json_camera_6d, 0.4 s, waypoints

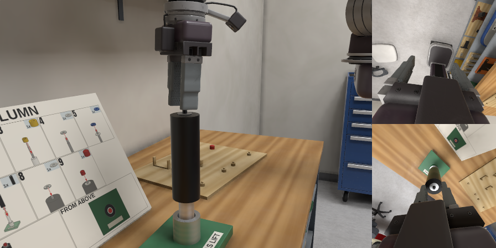R -6 -39 529, -4 98 20, -43 -19 88, 38. L 585 53 287, 2 97 22, -90 -8 43, 94. Base. Camera 356, -2 -97 -22
{"right": {"position": [-0.006, -0.039, 0.529], "rotation": [-0.901, 0.051, -0.431, -0.432, -0.192, 0.881], "gripper": 0.038}, "left": {"position": [0.585, 0.053, 0.287], "rotation": [-0.437, 0.209, -0.875, -0.899, -0.080, 0.430], "gripper": 0.094}, "base": [0.000, 0.000, 0.000]}

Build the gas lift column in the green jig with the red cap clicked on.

{"right": {"position": [0.023, -0.056, 0.666], "rotation": [-0.978, -0.109, -0.178, -0.150, -0.220, 0.964], "gripper": 0.035}, "left": {"position": [0.585, 0.052, 0.287], "rotation": [-0.437, 0.208, -0.875, -0.899, -0.081, 0.430], "gripper": 0.094}, "base": [0.000, 0.000, 0.000]}
